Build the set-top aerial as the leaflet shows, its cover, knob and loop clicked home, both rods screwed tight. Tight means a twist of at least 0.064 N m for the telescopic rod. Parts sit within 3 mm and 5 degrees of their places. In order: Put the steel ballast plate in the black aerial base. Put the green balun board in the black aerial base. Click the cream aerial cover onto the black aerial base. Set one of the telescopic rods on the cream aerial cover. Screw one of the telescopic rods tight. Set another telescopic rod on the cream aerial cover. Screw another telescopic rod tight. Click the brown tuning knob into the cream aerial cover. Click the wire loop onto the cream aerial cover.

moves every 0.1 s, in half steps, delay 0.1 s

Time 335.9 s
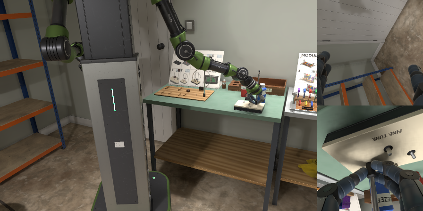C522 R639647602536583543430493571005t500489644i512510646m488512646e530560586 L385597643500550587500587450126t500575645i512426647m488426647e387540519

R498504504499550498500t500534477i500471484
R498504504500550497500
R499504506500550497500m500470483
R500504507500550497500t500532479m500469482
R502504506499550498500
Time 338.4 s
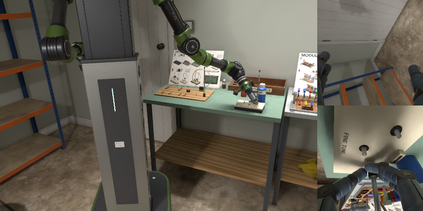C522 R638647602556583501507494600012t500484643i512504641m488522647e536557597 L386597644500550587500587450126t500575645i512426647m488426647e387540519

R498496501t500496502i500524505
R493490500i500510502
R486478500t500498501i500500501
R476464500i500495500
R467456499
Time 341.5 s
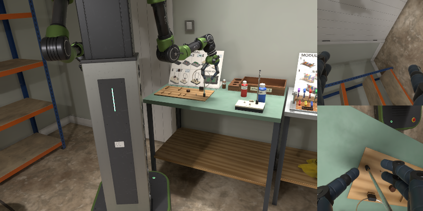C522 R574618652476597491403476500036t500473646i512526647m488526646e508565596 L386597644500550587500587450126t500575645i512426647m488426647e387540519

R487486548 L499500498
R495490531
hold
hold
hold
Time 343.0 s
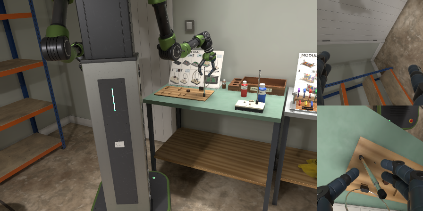C522 R571615661476596489403475497036t500473646i512526647m488526646e511564602 L386597644500550587500587450126t500575645i512426647m488426647e387540519

R499494498 L499496498
R499482498e500484500 L499484498e500484500
R499466498e500466500 L499466498e500466500
R499448498e500450500 L499448498e500450500
R497434500e501444502 L499436498e500444500
R497434500e501444502 L499436498e500444500
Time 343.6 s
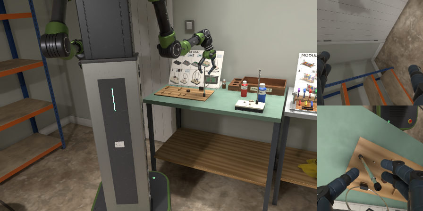C522 R571611661476596489403475497036t500473646i512526647m488526646e511560602 L386592644500550587500587450126t500575645i512426647m488426647e387536519

R497438500e501446502 L499440498e500444500
R499444498e500446500 L499446498e500446500
R499444498e500446500 L499446498e500446500
R499448498e500446500 L499448498e500446500
R499458498e500446500 L499458498e501448502
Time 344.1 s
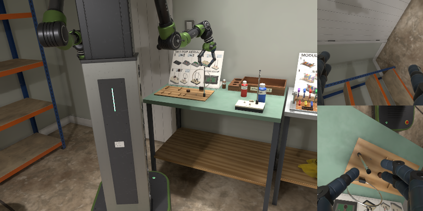C522 R571598661476596489403475497036t500473646i512526647m488526646e511548602 L386580644500550587500587450126t500575645i512426647m488426647e387524519

Re500462500
hold
hold
hold
R500508500t500504500i500495500m500496500
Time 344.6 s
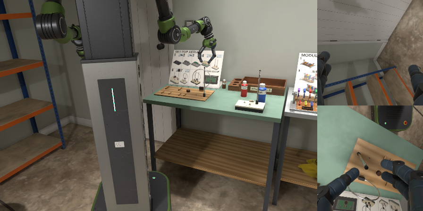C522 R571593661476596489403475497036t500473646i512526647m488526646e511541602 L386574644500550587500587450126t500575645i512426647m488426647e387517519

R500520503t500505500i500494500m500495500
R500540503t500505500
R500552503t500505500i500494500m500495500
R500552500t500505500i500494500m500495500
R499540498t500505500i500494500m500495500
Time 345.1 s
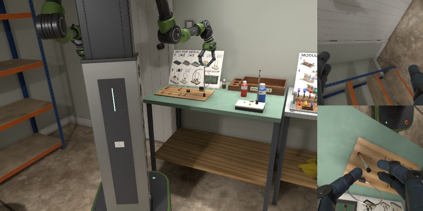C522 R571600662475596489403475497023t500479646i512519647m488520646e511541602 L386574644500550587500587450126t500575645i512426647m488426647e387517519

R499522498t500505500i500494500m500495500
Rt500505500i500494500m500495500
Rt500505500i500494500m500495500
Rt500505500i500494499m500495500
Rt500505500i500494499m500495500
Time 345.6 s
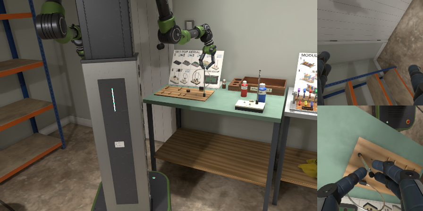C522 R571604662476596489403475497008t500487646i512510647m488513647e511541602 L386574644500550587500587450126t500575645i512426647m488426647e387517519

Rt500505500i500494500m500495500
Rt500505500i500496500m500495500
Rt500504498i500498499m500497498
Rt500508495i500496497m500493496
Rt500511493i500493495m500489494
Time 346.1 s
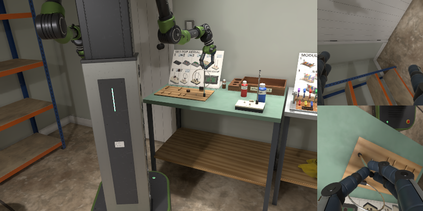C522 R571604662476596489403475497000t500491646i512504646m488511647e511541602 L386574644500550587500587450126t500575645i512426647m488426647e387517519

Rt500510495i500494497
Rm500488496
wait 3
R499496498
R499492498
R499486498
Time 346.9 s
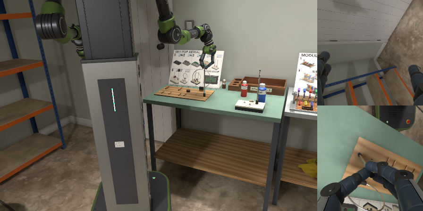C522 R571604662476596489403475497000t500493644i512501644m488510647e511541602 L386574644500550587500587450126t500575645i512426647m488426647e387517519

R500476497
R507468495500498500500
R515458490
R526452484
R540448477500496500500
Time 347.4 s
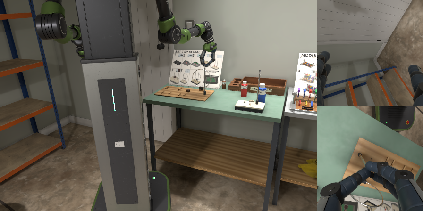C522 R572599661476596489403475497000t500493644i512501644m488510647e512541602 L386574644500550587500587450126t500575645i512426647m488426647e387517519

R554448469
R570448458500494500500m500488494
R583452451498492501500
R592458447500492500500
R596464445500490500500
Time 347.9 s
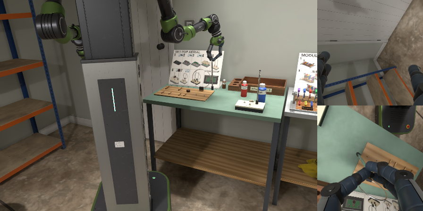C522 R584589654476596488403475494000t500493644i512501644m488510646e516540603 L386574644500550587500587450126t500575645i512426647m488426647e387517519

R592470447499492498500
R585476450499492498500 L497500500
R569480459
R555484466500496500500
R540488477
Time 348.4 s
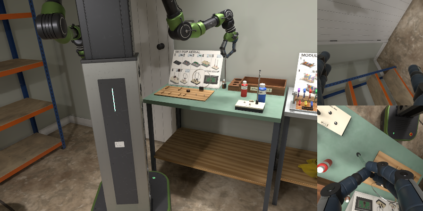C522 R603583644476596487404475488000t500493644i512501644m488510646e527537604 L386574644500550587500587450126t500575645i512426647m488426647e387517519

R527492483
R515494490500498497500
hold
hold
R499498498
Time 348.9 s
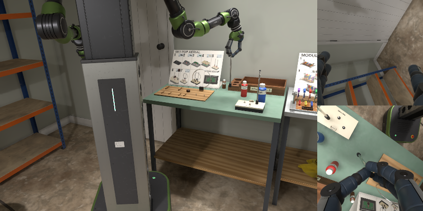C522 R609582640477596487404475487000t500493644i512501644m488510646e530536604 L386574644500550587500587450126t500575645i512426647m488426647e387517519

hold
hold
hold
Rt500508497m500487494 B502504499
B509514495
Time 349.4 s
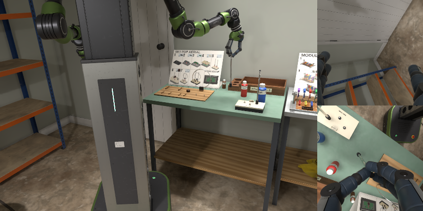C522 R609582640477596486404476486000t500493644i512501644m488510646e530536604 L386574644500550587500587450126t500575645i512426647m488426647e387517519

B516527491
B520534489
B519531490
B512519494
hold
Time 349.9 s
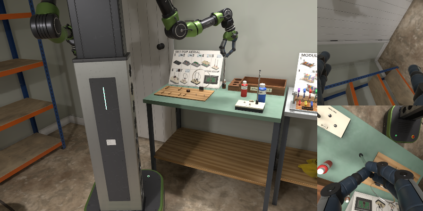C522 R598581643477597487404476489000t500492645i512501644m488509646e518536608 L375575653503550587499587450126t500575645i512426647m488426647e375518528

hold
hold
hold
R492496503500500500500
hold
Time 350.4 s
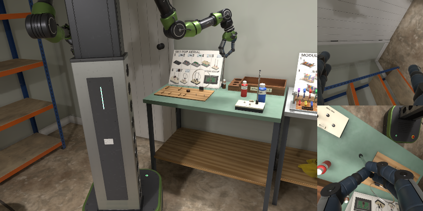C522 R599582642476596488404475490000t500492645i512501644m488509646e518536609 L376574653503550587498587450126t500575645i512426647m488426647e372517529

hold
hold
hold
hold
hold
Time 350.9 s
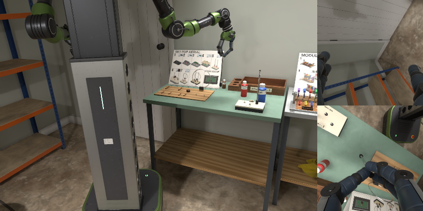C522 R597581644477596487404476490000t500492645i512501644m488509646e517536609 L374575655503550587498587450126t500575645i512426647m488426647e372517530

hold
hold
hold
R499498498
R503500493500502500500
